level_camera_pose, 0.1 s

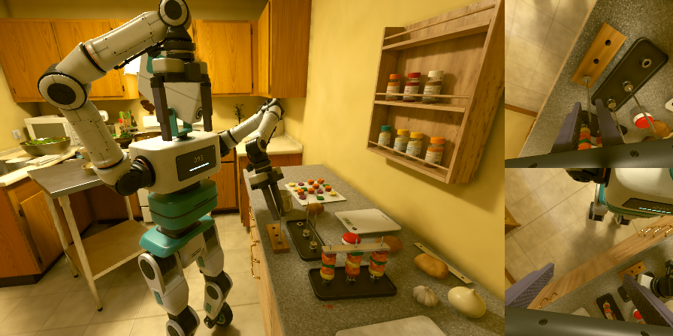R -165 103 587, 0 100 0, 54 0 84, 128. L 87 435 716, 30 91 -30, 70 0 71, 26. Base. Camera 1487, -1 33 94, 100 2 0
R459526397500600500554500584128 L522609429530591470570500571026 B500500500

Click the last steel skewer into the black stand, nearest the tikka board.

L523620428530591470570500571026
